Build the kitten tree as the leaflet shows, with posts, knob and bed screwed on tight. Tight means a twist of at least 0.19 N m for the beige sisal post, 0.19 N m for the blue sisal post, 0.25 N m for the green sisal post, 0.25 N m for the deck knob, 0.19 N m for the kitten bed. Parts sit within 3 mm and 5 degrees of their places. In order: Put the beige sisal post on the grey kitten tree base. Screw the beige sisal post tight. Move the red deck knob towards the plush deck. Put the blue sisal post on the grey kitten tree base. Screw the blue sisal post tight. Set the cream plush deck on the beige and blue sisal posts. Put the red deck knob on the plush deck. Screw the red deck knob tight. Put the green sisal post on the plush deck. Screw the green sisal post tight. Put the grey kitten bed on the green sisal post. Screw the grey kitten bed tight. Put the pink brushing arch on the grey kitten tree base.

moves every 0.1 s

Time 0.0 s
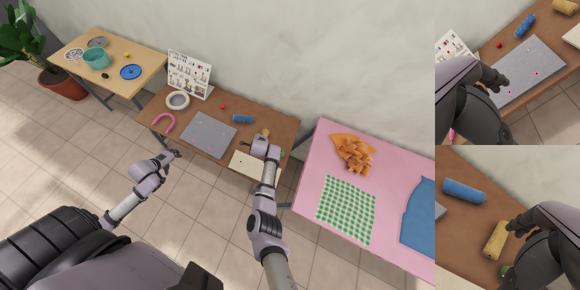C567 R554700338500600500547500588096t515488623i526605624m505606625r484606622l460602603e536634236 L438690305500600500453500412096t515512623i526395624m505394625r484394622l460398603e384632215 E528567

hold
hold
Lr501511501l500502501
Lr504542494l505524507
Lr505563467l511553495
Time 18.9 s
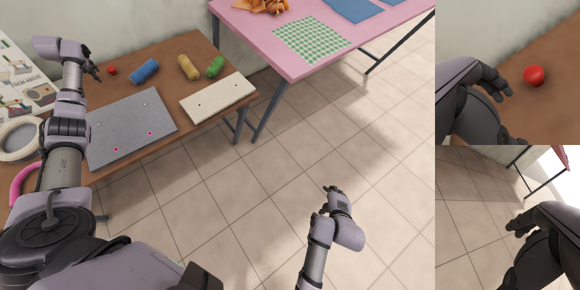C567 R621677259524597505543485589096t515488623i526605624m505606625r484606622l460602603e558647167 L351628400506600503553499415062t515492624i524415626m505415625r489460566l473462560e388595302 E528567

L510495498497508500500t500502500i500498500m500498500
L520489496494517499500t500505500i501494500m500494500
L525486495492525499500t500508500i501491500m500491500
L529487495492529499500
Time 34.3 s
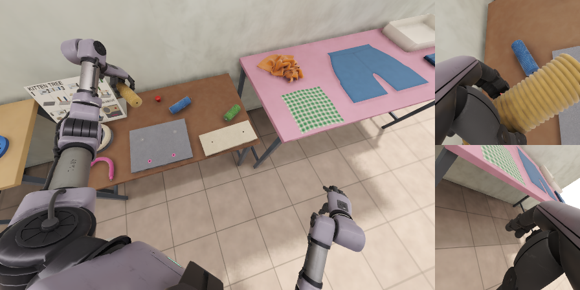C567 R621677259524597505543485589096t515488623i526605624m505606625r484606622l460602603e558647167 L379643386473594480440467427050t515485624i523420625m505420625r488457556l472460551e393600303 E528567

L471540488496480524500
L471536486498481525500
L471532485500482526500
L471530484502484528500
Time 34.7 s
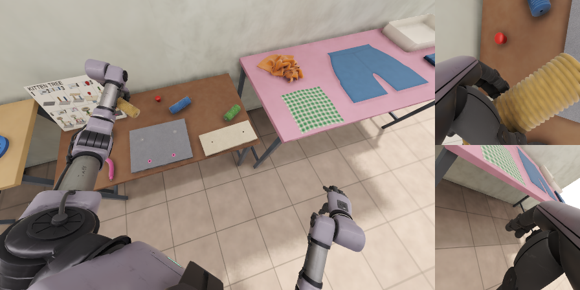C567 R621677259524597505543485589096t515488623i526605624m505606625r484606622l460602603e558647167 L365657379449579466479450416049t516485624i523420625m505420625r488457556l472460551e395610298 E528567

L474527483505486529500
L477523482507489529500
L481519482510493530500
L486516483512496530500
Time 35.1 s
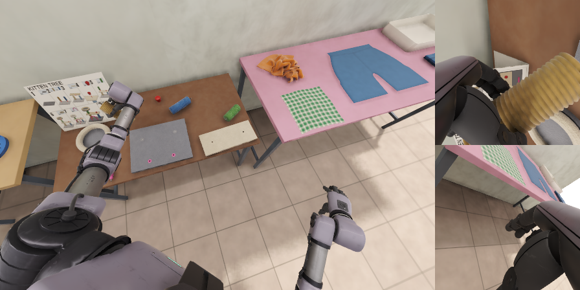C567 R621677259524597505543485589096t515488623i526605624m505606625r484606622l460602603e558647167 L355666372425556465512459410049t516485624i523420625m505420625r488457556l472460551e397622289 E528567

L494516482514501530500
L502515482514506529500
L511517481515511527500
L520519481515516524500
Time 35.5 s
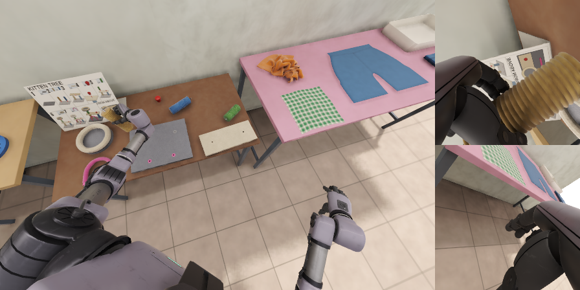C567 R621677259524597505543485589096t515488623i526605624m505606625r484606622l460602603e558647167 L355670366407530479516483403049t516485624i523420625m505420625r488457556l472460551e398634274 E528567

L529522478513521520500
L535525476510523517500
L533526477506521511500
L527525481503516507500
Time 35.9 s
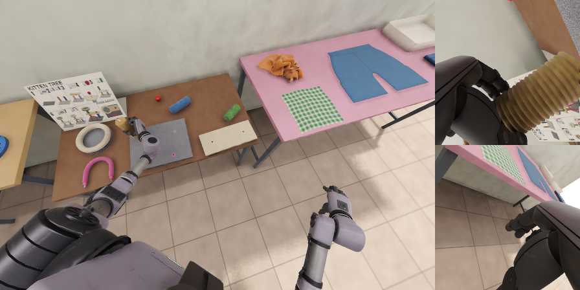C567 R621677259524597505543485589096t515488623i526605624m505606625r484606622l460602603e558647167 L370681357401506515485499401049t516485624i523420625m505420625r488457556l472460551e399641256 E528567

L517523489502510504500
L508521495501505502500
L502512499
hold
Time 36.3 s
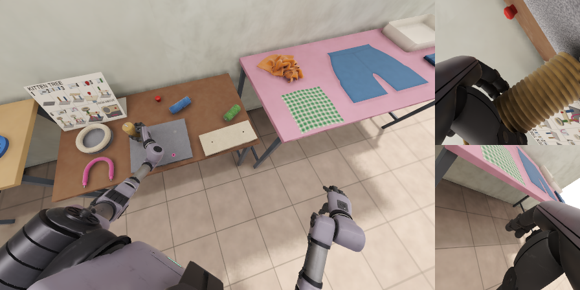C567 R621677259524597505543485589096t515488623i526605624m505606625r484606622l460602603e558647167 L374688354403503522478500402049t516485624i523420625m505420625r488457556l472460551e401643253 E528567

L499500500
hold
hold
L499501501500501501500
L498501502499501503500
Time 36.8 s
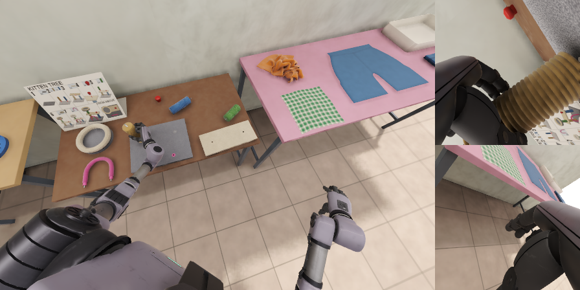C567 R621677259524597505543485589096t515488623i526605624m505606625r484606622l460602603e558647167 L374688354403503523477500403049t516485624i523420625m505420625r488457556l472460551e401643253 E528567

hold
hold
hold
L500500500
hold
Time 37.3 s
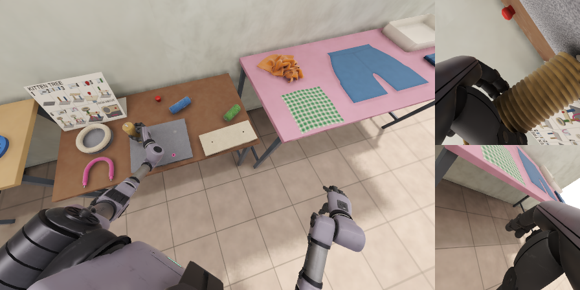C567 R621677259524597505543485589096t515488623i526605624m505606625r484606622l460602603e558647167 L373689355403501523477498403049t516485624i523420625m505420625r488457556l472460551e402643254 E528567

L500501500t502461488
L500501500501500500500
L500502500
L500503500
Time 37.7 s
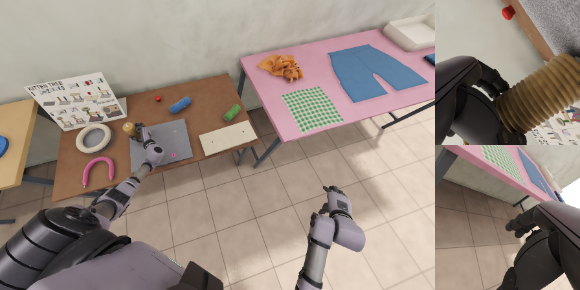C567 R621677259524597505543485589096t515488623i526605624m505606625r484606622l460602603e558647167 L373689355403501523477499403049t515485624i523420625m505420625r488457556l472460551e402643254 E528567

L500503501
L500503500
L500503499
hold
hold
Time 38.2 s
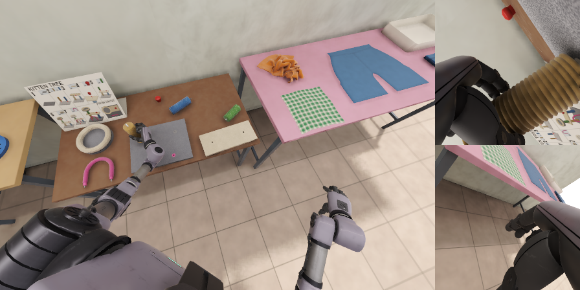C567 R621677259524597505543485589096t515488623i526605624m505606625r484606622l460602603e558647167 L373690355403500523477500403049t513484624i523420625m505420625r488457556l472460551e403643254 E528567

L501500498
L501498498t506461488
L500497499
L499496500
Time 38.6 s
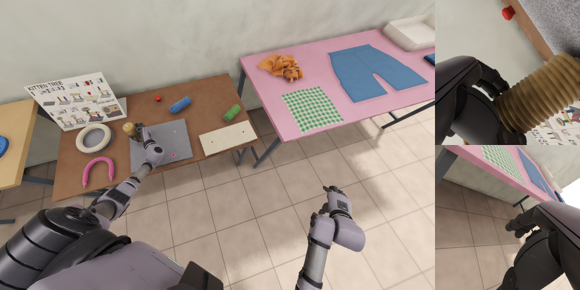C567 R621677259524597505543485589096t515488623i526605624m505606625r484606622l460602603e558647167 L374689354403501523477499403049t515485624i523420625m505420625r488457556l472460551e402643254 E528567

hold
L500498501
hold
hold
hold
